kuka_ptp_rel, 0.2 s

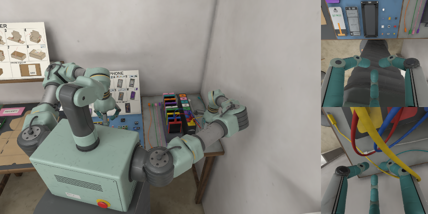R joints 96 46 -122 70 -97 78 -155, 571 -401 97, 0 0 -100, 89 -46 0, 29, tips 0 -23 147, 20 11 146, -20 11 146. L joints 97 24 -69 135 -115 129 26, 303 83 310, 0 0 -100, 74 -67 0, 22, tips 0 19 133, 16 -10 133, -16 -9 133. Torso joints 423. Base. Camera -322 -294 1002, 74 15 -66, 22 -98 2

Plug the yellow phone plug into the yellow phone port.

R: PTP_REL {A1 2.16, A2 0.76, A3 -0.39, A4 1.66, A5 -0.39, A6 1.59, A7 0.06}
R: GRIP(29.7)
L: GRIP(21.6)
